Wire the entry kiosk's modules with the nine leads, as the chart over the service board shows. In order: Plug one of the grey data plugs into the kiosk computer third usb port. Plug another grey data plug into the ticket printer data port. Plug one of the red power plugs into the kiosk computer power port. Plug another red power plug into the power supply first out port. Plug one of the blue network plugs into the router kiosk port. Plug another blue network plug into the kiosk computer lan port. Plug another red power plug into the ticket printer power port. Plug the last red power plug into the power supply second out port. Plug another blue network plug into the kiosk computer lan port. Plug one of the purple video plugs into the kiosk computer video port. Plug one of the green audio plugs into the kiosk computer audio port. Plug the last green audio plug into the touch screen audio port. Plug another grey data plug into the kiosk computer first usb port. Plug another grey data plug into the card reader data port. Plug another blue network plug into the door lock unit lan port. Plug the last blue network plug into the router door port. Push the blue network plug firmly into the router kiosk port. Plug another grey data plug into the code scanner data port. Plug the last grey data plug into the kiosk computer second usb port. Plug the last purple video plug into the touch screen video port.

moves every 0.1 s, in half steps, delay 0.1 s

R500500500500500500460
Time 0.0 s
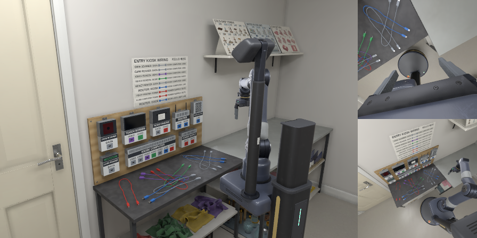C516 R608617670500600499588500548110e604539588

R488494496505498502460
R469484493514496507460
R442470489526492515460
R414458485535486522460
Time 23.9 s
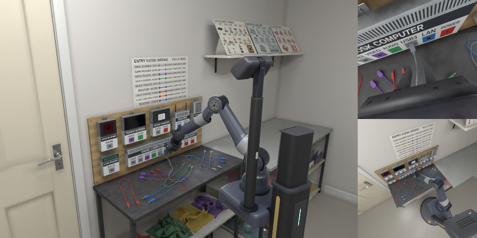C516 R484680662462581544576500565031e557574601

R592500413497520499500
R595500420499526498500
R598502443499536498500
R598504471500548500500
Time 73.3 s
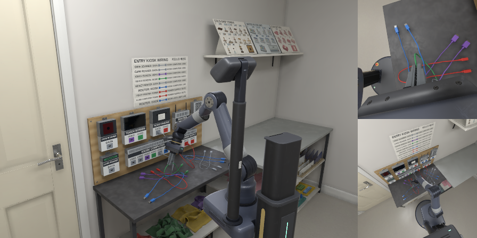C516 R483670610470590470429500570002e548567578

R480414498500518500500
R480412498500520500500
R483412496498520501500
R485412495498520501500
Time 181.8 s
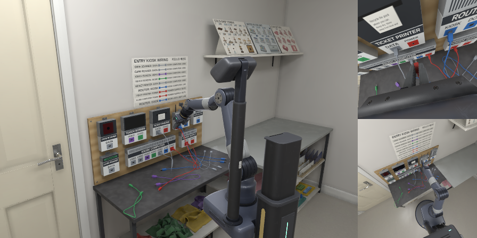C516 R490640676458579544572500569010e555567584

R459524536
R477504518
R493500505
hold
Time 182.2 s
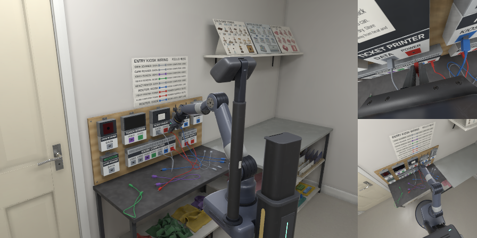C516 R483646683457579544572500569010e551571589

R502496499
hold
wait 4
R503496497
hold
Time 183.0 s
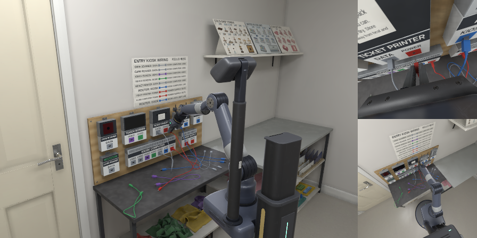C516 R483646683457579545572500569010e551571589

hold
hold
R500498500
R497496503501500502500
R494494507
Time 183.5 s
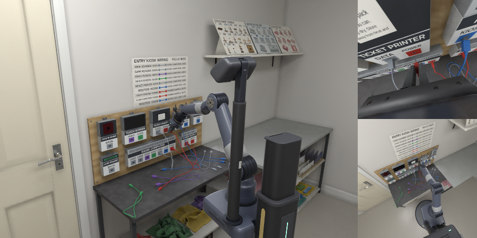C516 R483645683457579545572500569010e551571589

R494494507
R494496507503500501500
R494498507
R494498507
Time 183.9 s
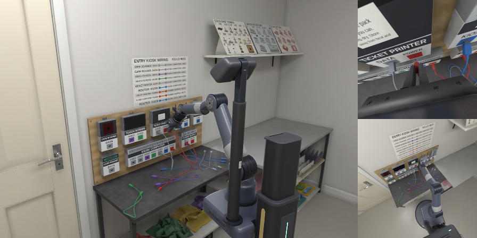C516 R481645685456578546572500569010e550572590

R494498507
R494498507
R494496507
R492496507
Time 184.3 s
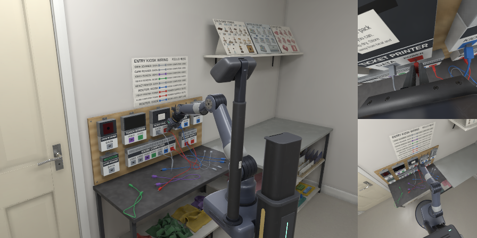C516 R480645687457578546573500569010e549574592

R490496508
R489496509
R487496512
R486496512
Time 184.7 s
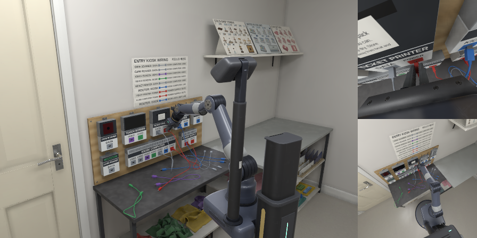C516 R479645688457579545573500569010e548575593

R483496516
R484496515
R481496516
R498500501500500500500
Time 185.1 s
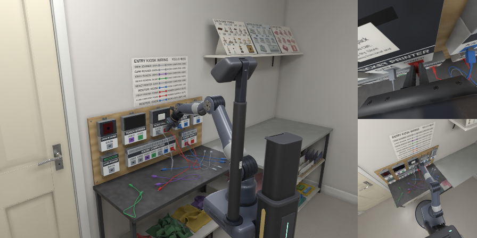C516 R478645688458579544572500569010e547576594

R498498501503500503500
hold
hold
hold
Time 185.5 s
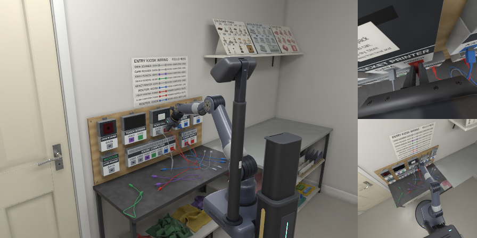C516 R478645688458579545573500569010e547575594

hold
R499496498
R501496497503500503500
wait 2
R501496497500500500511
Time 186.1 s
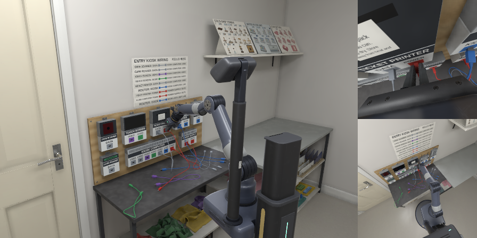C516 R478645688457578546573500569010e548575593

hold
hold
R503498497
hold
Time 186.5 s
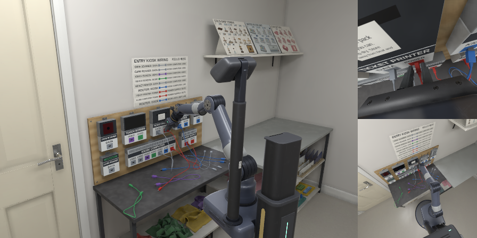C516 R478645688457578546573500569021e548575593

hold
hold
R517492484498498501506
R534486467
R556480442500496500500
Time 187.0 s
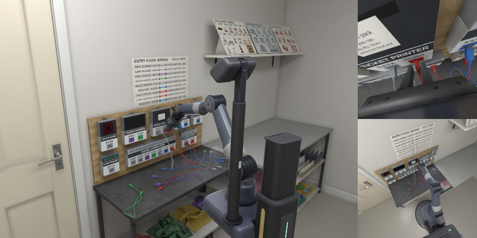C516 R482643685456578545572500569027e550572590

R573482425500492500500
R582486415500486500500
R585494411499480498500
R585500407499474498500
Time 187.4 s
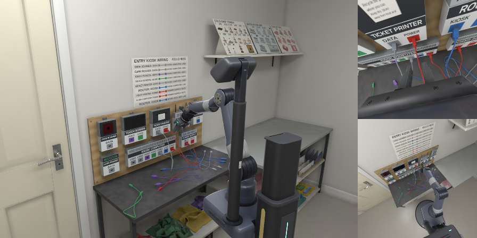C516 R498641667452578541565500576027e563561575

R582504404497472499500
R559516396497464499500
R531532390499454498500
R489548394499448498500
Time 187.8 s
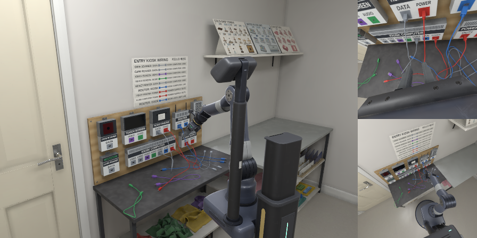C516 R510644645444578526543500590027e572556561

R456558403498446496500
R435566410498444496500
R427566415499444498500
R425566416499444498500
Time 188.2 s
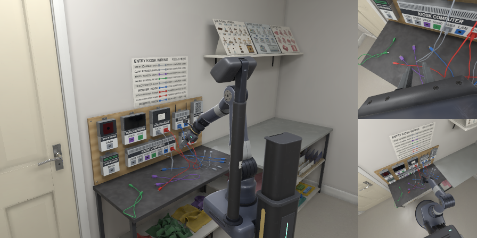C516 R498657625440580502504500600027e567558566

R427566417499444498500
R427566417499444498500
R430566418500444500500
R436570422502444499500
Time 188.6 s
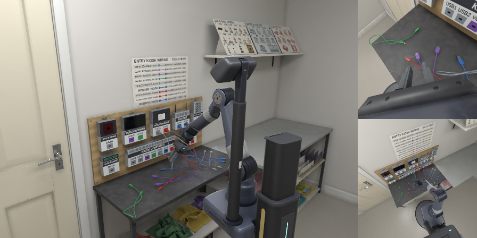C516 R482672607445581478463500593027e553564575

R444574430502444499500
R458580446502444499500
R474582463502448499500
R488568481500460500500
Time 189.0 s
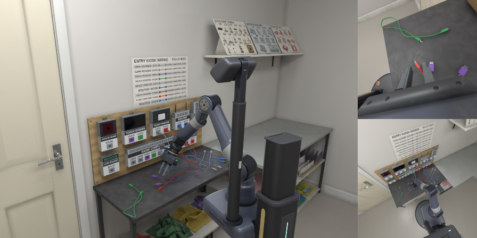C516 R473689595459582459429500570027e536575584

R499548492500474500500
R503524497500486500500
hold
hold
